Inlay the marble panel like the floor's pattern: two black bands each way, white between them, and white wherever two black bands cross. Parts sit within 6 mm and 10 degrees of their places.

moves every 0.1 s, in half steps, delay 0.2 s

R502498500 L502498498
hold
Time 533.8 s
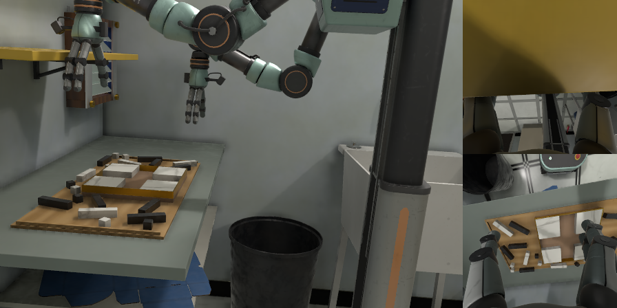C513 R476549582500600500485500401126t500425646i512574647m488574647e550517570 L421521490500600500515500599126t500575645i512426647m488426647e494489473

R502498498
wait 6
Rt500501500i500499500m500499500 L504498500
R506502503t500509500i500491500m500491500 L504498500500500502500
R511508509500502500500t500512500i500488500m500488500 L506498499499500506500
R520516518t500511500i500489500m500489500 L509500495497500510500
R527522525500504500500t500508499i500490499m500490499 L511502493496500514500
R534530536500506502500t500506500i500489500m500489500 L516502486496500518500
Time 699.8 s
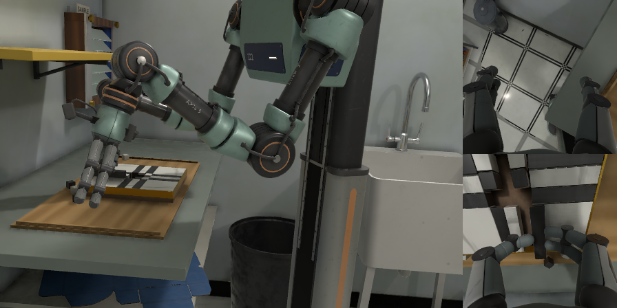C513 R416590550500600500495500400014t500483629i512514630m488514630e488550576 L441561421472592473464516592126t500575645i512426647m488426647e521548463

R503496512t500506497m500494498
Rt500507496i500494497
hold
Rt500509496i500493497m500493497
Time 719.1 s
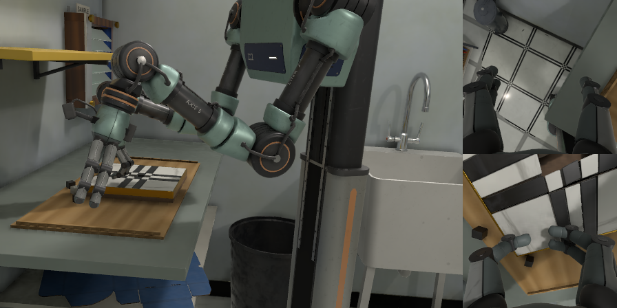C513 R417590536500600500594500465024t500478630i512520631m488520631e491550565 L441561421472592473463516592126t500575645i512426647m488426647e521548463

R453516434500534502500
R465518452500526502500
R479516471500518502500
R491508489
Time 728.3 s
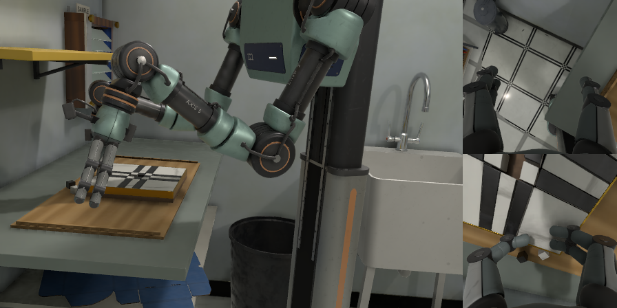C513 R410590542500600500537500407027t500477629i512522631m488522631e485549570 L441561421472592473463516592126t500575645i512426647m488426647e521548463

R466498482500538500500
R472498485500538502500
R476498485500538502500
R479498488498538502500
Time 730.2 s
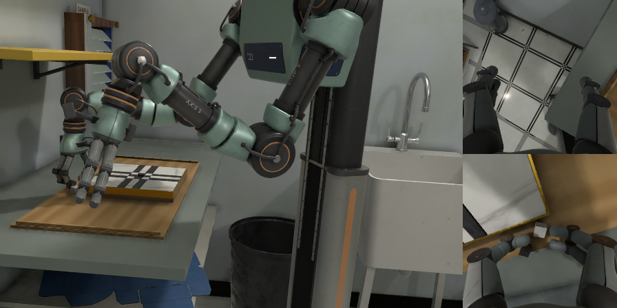C513 R395596535500600500465500406027t500477629i512522631m488522631e471541562 L441561421472592473463516592126t500575645i512426647m488426647e521548463

hold
R502506500
R502514500
R502518500
R502514500
R502508500
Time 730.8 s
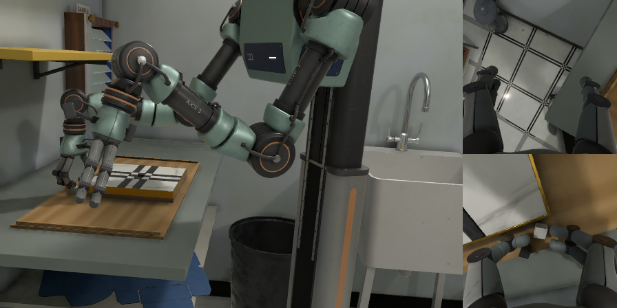C513 R395597535500600500465500406027t500477629i512522631m488522631e471541562 L441561421472592473463516592126t500575645i512426647m488426647e521548463

hold
hold
Rt500506500i500495500m500495500
hold
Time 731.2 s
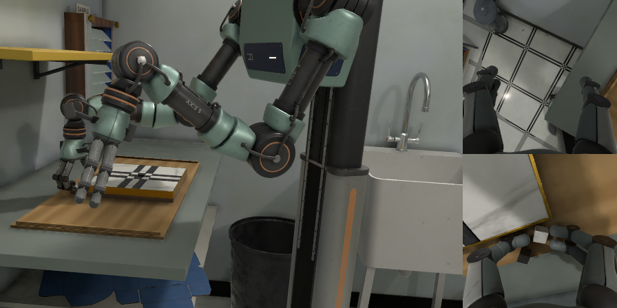C513 R395600535500600500465500406027t500477629i512522631m488522631e471541562 L441561421472592473463516592126t500575645i512426647m488426647e521548463

Ri500494500m500495500
Rt500503500i500494500m500495500
Rt500502500i500497500m500495500
Rt500498500i500500499m500495500
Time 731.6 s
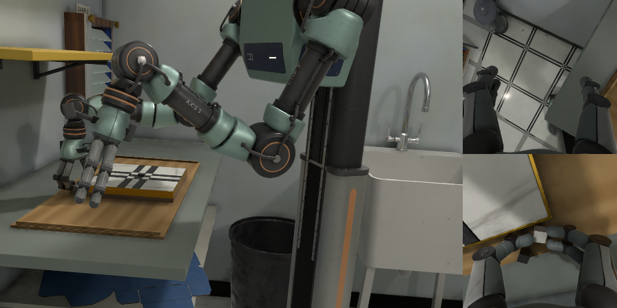C513 R395600535500600500465500406017t500482630i512517631m488517631e471541562 L441561421472592473463516592126t500575645i512426647m488426647e521548463

Rm500494500
Rt500502499i500497499m500499499
R502496500t500505498i500496499m500499499
R502486500i500496498m500499498
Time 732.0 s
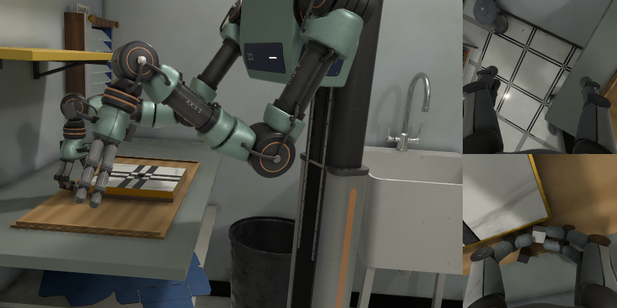C513 R395599535500600500465500406016t500480630i512516631m488512631e471541562 L441561421472592473463516592126t500575645i512426647m488426647e521548463

R502474500t500505497i500495498
R506458503t500505497m500496498
R511448505500498500500
R524452517500492500500t500505498
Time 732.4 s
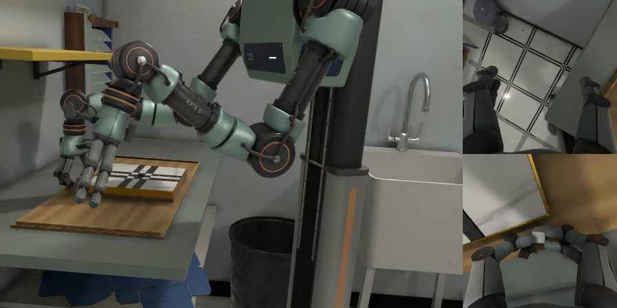C513 R395596535500600500465500406014t500482630i512514630m488514631e471541562 L441561421472592473463516592126t500575645i512426647m488426647e521548463

R541460529500486500500
R564476543500480498500
R583492554500472498500t500506497i500496498m500495497
R588498560500468500500t500507497m500494497
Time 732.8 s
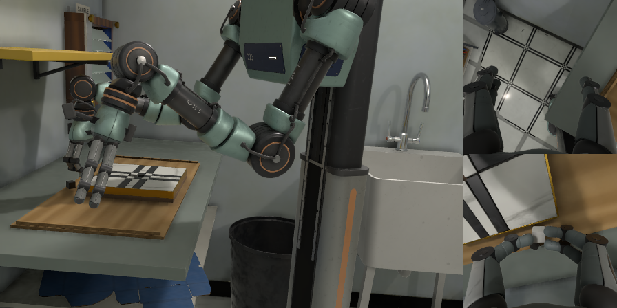C513 R402587539499600500473499404014t500482630i512514630m488513631e474544565 L441561421472592473464516592126t500575645i512426647m488426647e521548463

R590500562500464500500t500507496i500495498
R582504556500468500500
R571510546500476498500
R551512534502484498500t500506497i500496498
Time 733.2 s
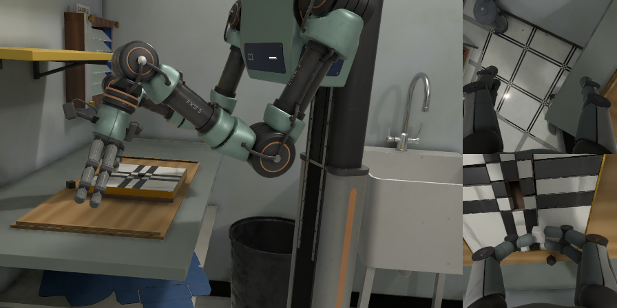C513 R420586552499600500497499400014t500482630i512514631m488513631e490551579 L441561421472592473464516592126t500575645i512426647m488426647e521548463

R530510521502490500500t500505497i500497498m500495497
R515504510
hold
R502498500500500498500i500497499m500495498
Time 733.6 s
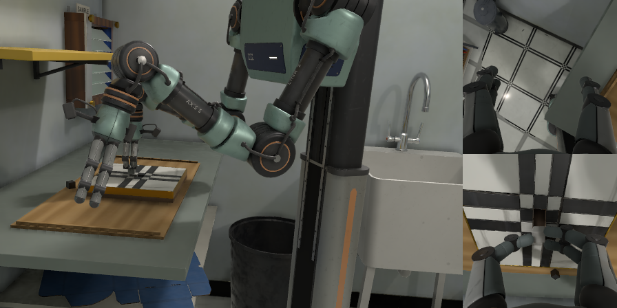C513 R430589559499600500508500400014t500482630i512514630m488513631e500552589 L441561421472592473463516592126t500575645i512426647m488426647e521548463

hold
R502498500500502500500
R502500500500512500500t500504498m500496498
R504502500500520500500i500498499
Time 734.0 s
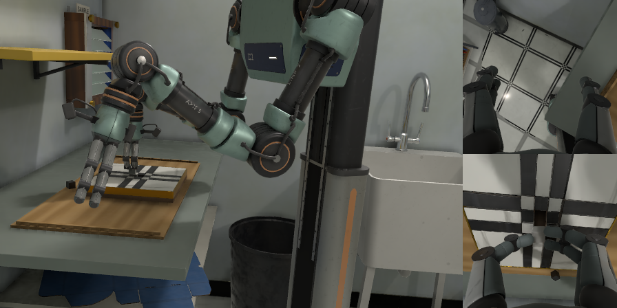C513 R430589559500600500508500400014t500482630i512514631m488513631e500552590 L441561421472592473463516592126t500575645i512426647m488426647e521548463

R502502500500516500500
R502504500
R502510500t500503498
R502514500
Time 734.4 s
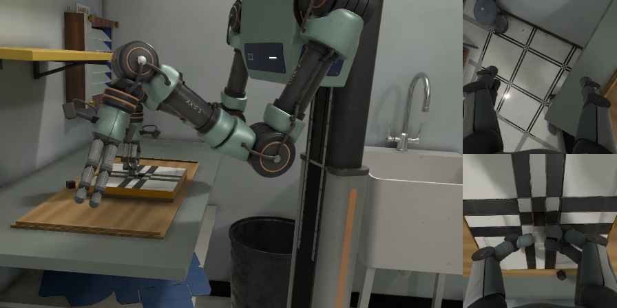C513 R430590559500600500498500400014t500482630i512514631m488513631e500552590 L441561421472592473463516592126t500575645i512426647m488426647e521548463

R504514498m500497498
R506514499
R512510499
R516502500
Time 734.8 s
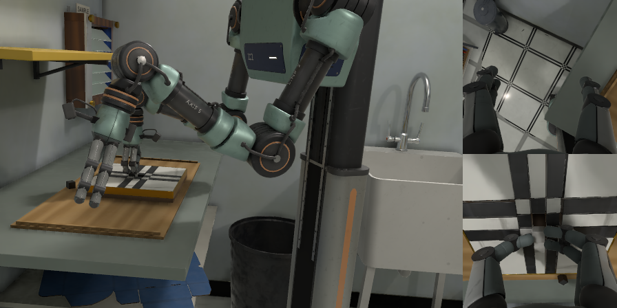C513 R430593559500600500498500400014t500482630i512514631m488513631e501552590 L441561421472592473464516592126t500575645i512426647m488426647e521548463

R520498500
R522500500
R518500500
R514500500t500502499m500498499
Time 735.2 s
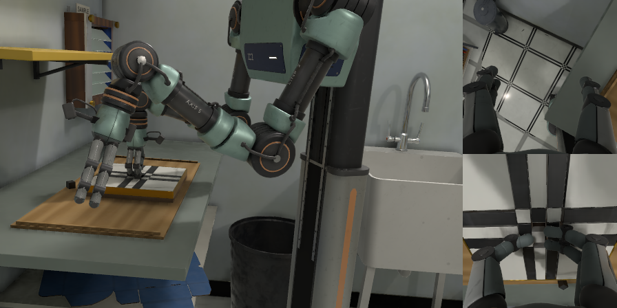C513 R434594559500600500498500400014t500482630i512514631m488513631e505552590 L441561421472592473463516592126t500575645i512426647m488426647e521548463

Rt500501500i500499500m500499500
Rt500499500i500501500m500501500
Rt500498500i500502500m500502500
Rt500496500i500504500m500504500
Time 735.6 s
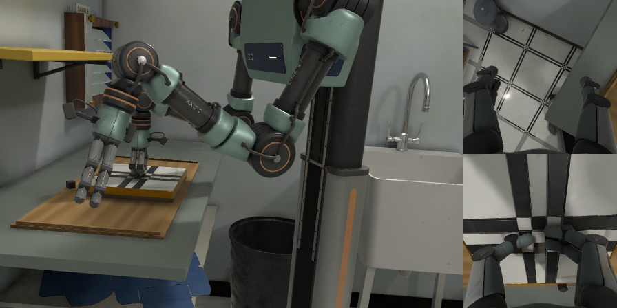C513 R436594559500600500498500400014t500482630i512514631m488513631e507552590 L441561421472592473463516592126t500575645i512426647m488426647e521548463

Ri500506500m500506500
hold
hold
hold
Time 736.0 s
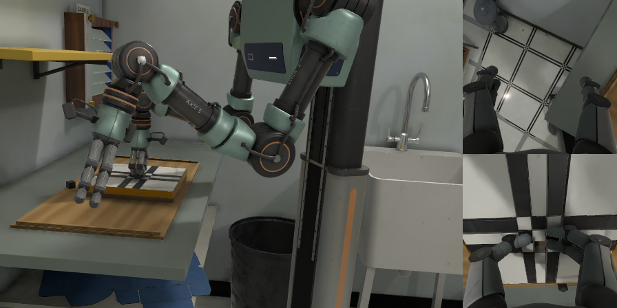C513 R436594559500600500498500400022t500479630i512518631m488518631e507552590 L441561421472592473463516592126t500575645i512426647m488426647e521548463

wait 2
R498492498500502500500
R490484497500506500500
R475478493500516502500
R457478489500526500500
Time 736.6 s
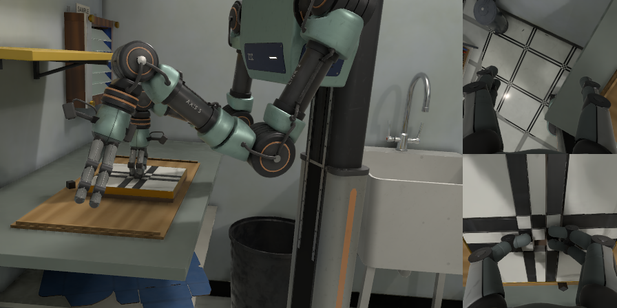C513 R435593559500600500497500400024t500478630i512520631m488520631e507552590 L441561421472592473463516592126t500575645i512426647m488426647e521548463

R434486482500534500500
R416494476500538500500
R406498473500538500500
R398496472500538502500
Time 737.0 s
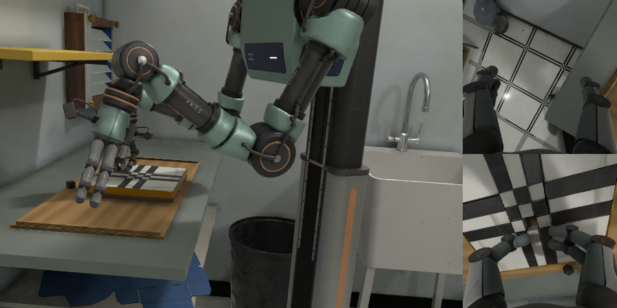C513 R424590556500600500476500403024t500478630i512520631m488520631e497552586 L441561421472592473463516592126t500575645i512426647m488426647e521548463

R400498475500538502500
R404500475500538502500
R420508479500538502500
R436516483500534502500
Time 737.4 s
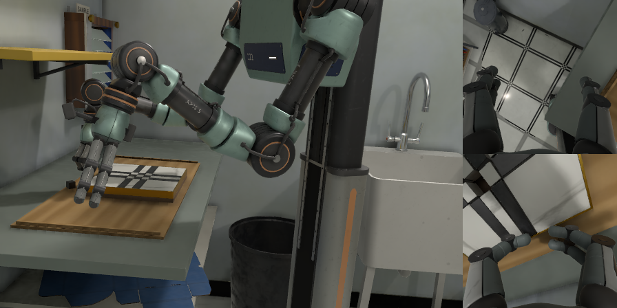C513 R404590550501600500452500412024t500478630i512520631m488520631e478546576 L441561421472592473463516592126t500575645i512426647m488426647e521548463

R459520489500526502500
R477516493500516502500
R492508497
R498500500500502502500
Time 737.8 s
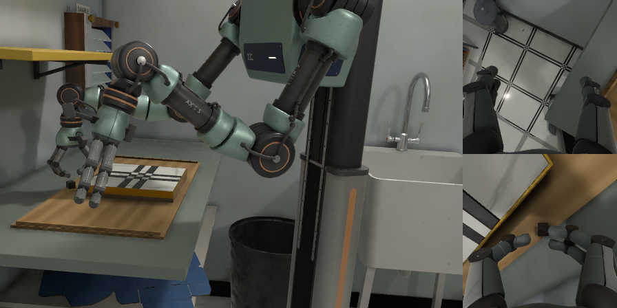C513 R389594546501600500431500428024t500478630i512520631m488520631e466539569 L441561421472592473464516592126t500575645i512426647m488426647e521548463

hold
hold
R504508500
R502516500
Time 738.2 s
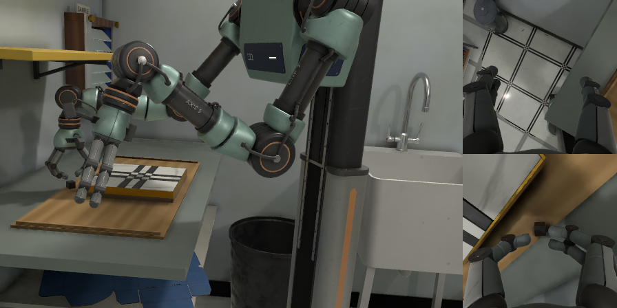C513 R388595546500600500429500429024t500478630i512520631m488520631e464538569 L441561421472592473463516592126t500575645i512426647m488426647e521548463

R502518498
R502512498
R502508500
hold
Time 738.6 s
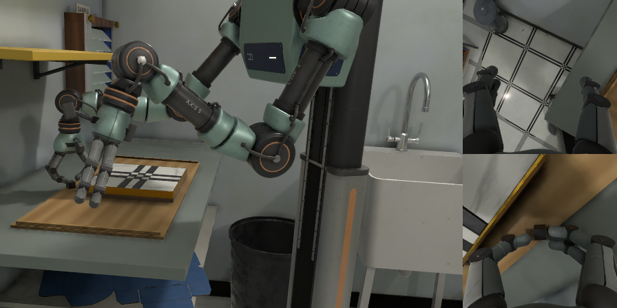C513 R388599546500600500429500429024t500478630i512520631m488520631e465538568 L441561421472592473463516592126t500575645i512426647m488426647e521548463

hold
Rt500506500i500496500m500495500
Rt500507500i500495500
Ri500495500m500494500
Rt500504500i500495500m500494500
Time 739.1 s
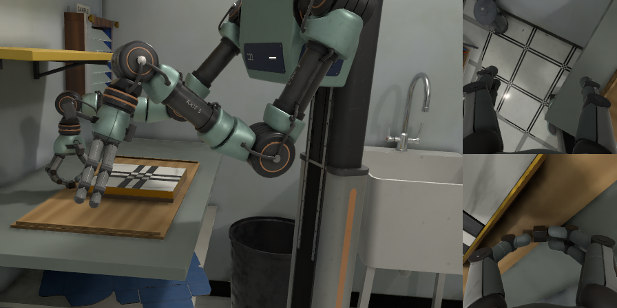C513 R388599546500600500429500429023t500479630i512519631m488519631e464538568 L441561421472592473463516592126t500575645i512426647m488426647e521548463

Rt500499499i500499500m500499499
R504498500t500501497i500498498m500497497
R504496500t500502497
R502486500t500504498i500497499m500497499
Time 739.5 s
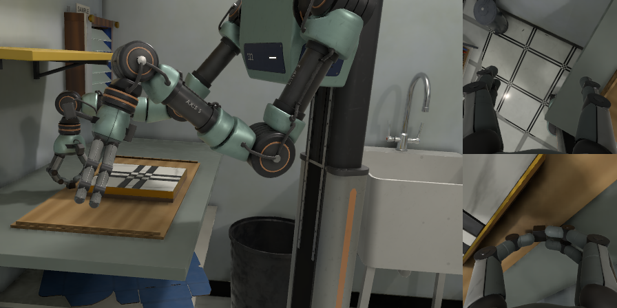C513 R388599546500600500429500429015t500483631i512516631m488515632e464538568 L441561421472592473463516592126t500575645i512426647m488426647e521548463

R502472500i500498500
R508458503500496500500m500497499
R518448504500490500500t500504498i500497498m500496498
R531450510500482500500t500505498i500496498m500495498
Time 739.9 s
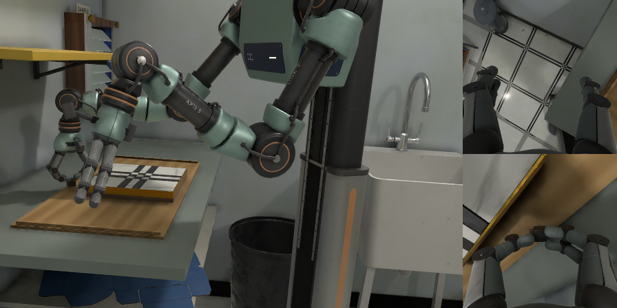C513 R388597546500600500430500429014t500483629i512515631m488515631e465538569 L441561421472592473463516592126t500575645i512426647m488426647e521548463

R547460513500474500500
R562478519500468500500
R576492523500464498500t500507496i500495497m500494497
R589498528500462498500
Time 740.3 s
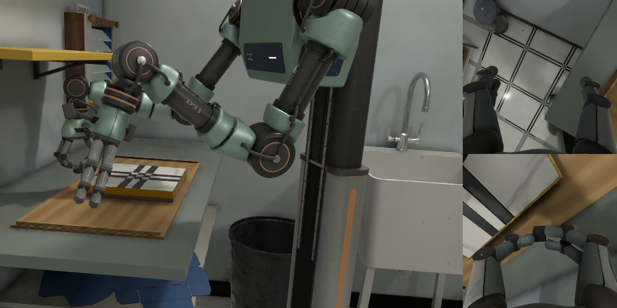C513 R394587548499600500439500420014t500483630i512515631m488515631e469542572 L441561421472592473464516592126t500575645i512426647m488426647e521548463

R597500529500462500500
R593500529500462500500
R584500524500462498500
R568504520500464498500
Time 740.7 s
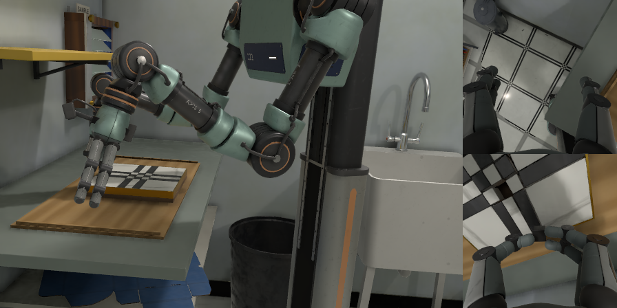C513 R412586554499600500464500407014t500483630i512515630m488515631e485549581 L441561421472592473464516592126t500575645i512426647m488426647e521548463

R553510516500470500500
R535512510500480500500
R521508506500488498500
R510504503
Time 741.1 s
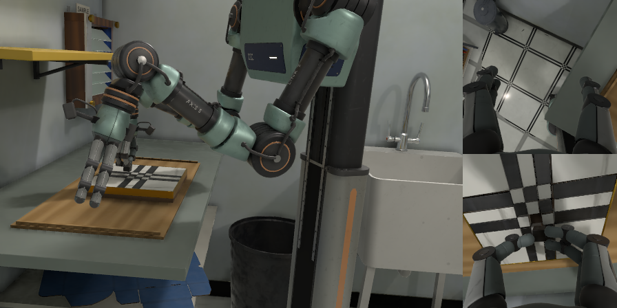C513 R427587558499600500490500401014t500483630i512515630m488515631e498551589 L441561421472592473463516592126t500575645i512426647m488426647e521548463

R504500500
hold
hold
R502500500t500506497i500495498
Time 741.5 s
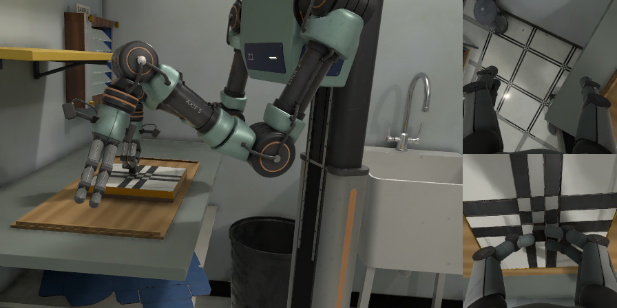C513 R430589559500600500495500400014t500483630i512515630m488515631e500551590 L441561421472592473463516592126t500575645i512426647m488426647e521548463

R502502502500498500500t500505497
R502504502i500496499m500495498
R502506500t500505498
R502510500
R502514500t500504498
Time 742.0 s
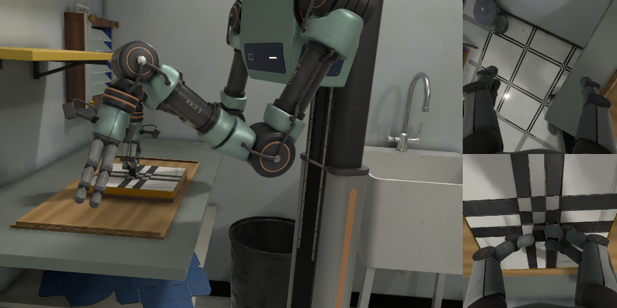C513 R430590559500600500496500400014t500483630i512515631m488514631e500551591 L441561421472592473463516592126t500575645i512426647m488426647e521548463

R502518500i500497498
R502518500t500503498i500498499m500497499
R502510498t500501499i500499499m500499499
Rt500499500i500501500m500501500
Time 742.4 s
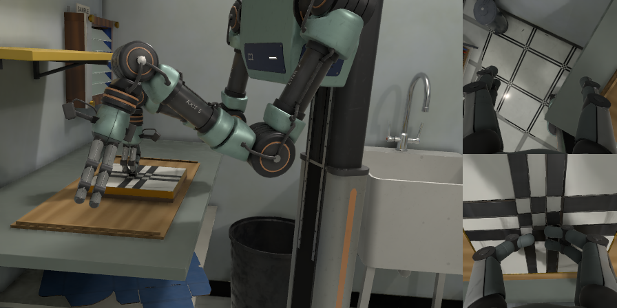C513 R430593559501600500496500400014t500483630i512514631m488514631e501552590 L441561421472592473463516592126t500575645i512426647m488426647e521548463

R502498500t500498500i500503500m500503500
Rt500496500i500504500m500504500
Rt500495500i500505500m500505500
hold
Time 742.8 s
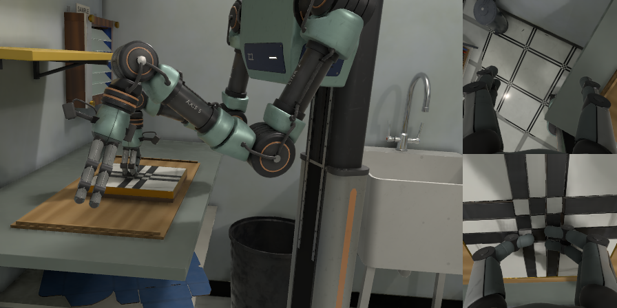C513 R430594559500600500496500400015t500482630i512515631m488515631e502552590 L441561421472592473463516592126t500575645i512426647m488426647e521548463

hold
hold
Rm500501500
R502496500
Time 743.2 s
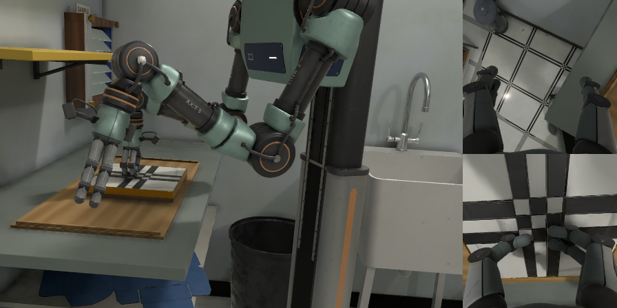C513 R430594559500600500496500400025t500478630i512520631m488520631e502552590 L441561421472592473463516592126t500575645i512426647m488426647e521548463

R502486502
R501476506t500497500i500504500m500504500
R502464520t500489500i500512500m500512500
R504458535t500486506i500517508m500516507
R507460549t500487508
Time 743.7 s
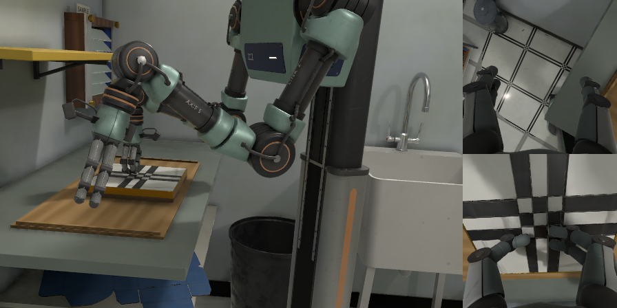C513 R430592560500600500496500400027t500477630i512521631m488521631e501551591 L441561421472592473463516592126t500575645i512426647m488426647e521548463

R504464555t500493506m500508506
R503474543m500503502
R503482527
R503490510
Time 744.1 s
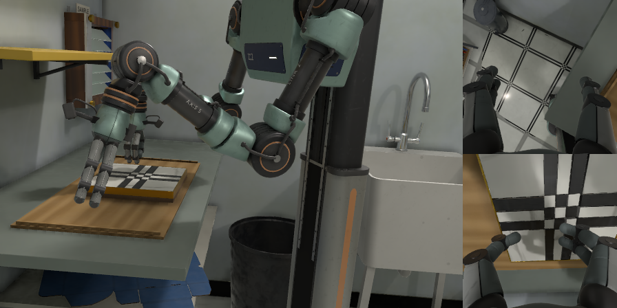C513 R430583571500600500496500400059t500462637i512538639m488538638e497546607 L441561422472592473464516592126t500575645i512426647m488426647e521548463

hold
Rt500499500
R502498500
hold
